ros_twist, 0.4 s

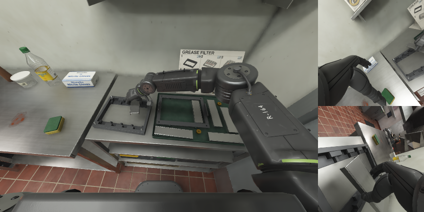R 532 138 117, 34 3 -94, -8 100 0, 45, tips 12 11 104, 20 68 105, 5 68 105, -9 36 47, -19 35 43. L 375 458 457, 0 0 -100, -100 0 0, 81, tips 13 11 103, 20 -89 104, 5 -90 105, -8 -33 56, -18 -33 50. Base. Head 0 50. Camera 130 1 573, 64 0 -77, 0 -100 0

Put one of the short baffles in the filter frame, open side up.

right_twist: {linear: {x: 0.000, y: -0.010, z: 0.012}, angular: {x: 0.14, y: 0.07, z: 0.01}}
right_gripper: {position: 0.030}
right_thumb: {thumb_x: 0.000, thumb_y: 0.000, thumb_z: 0.000}
right_index: {index_x: 0.000, index_y: 0.000, index_z: 0.000}
right_middle: {middle_x: 0.000, middle_y: 0.000, middle_z: 0.000}
right_ring: {ring_x: 0.000, ring_y: 0.000, ring_z: 0.000}
right_little: {little_x: 0.000, little_y: 0.000, little_z: 0.000}
left_twist: {linear: {x: 0.009, y: -0.020, z: -0.012}, angular: {x: -0.03, y: -0.07, z: -0.14}}
left_gripper: {position: 0.075}
left_thumb: {thumb_x: 0.000, thumb_y: -0.018, thumb_z: 0.002}
left_index: {index_x: 0.000, index_y: 0.026, index_z: 0.003}
left_middle: {middle_x: 0.000, middle_y: 0.020, middle_z: 0.000}
left_ring: {ring_x: 0.000, ring_y: 0.000, ring_z: 0.000}
left_little: {little_x: 0.000, little_y: 0.000, little_z: 0.000}
cmd_vel: {linear: {x: 0.000, y: 0.000}, angular: {z: 0.000}}
head: {pan: 0.00, tilt: 0.00}
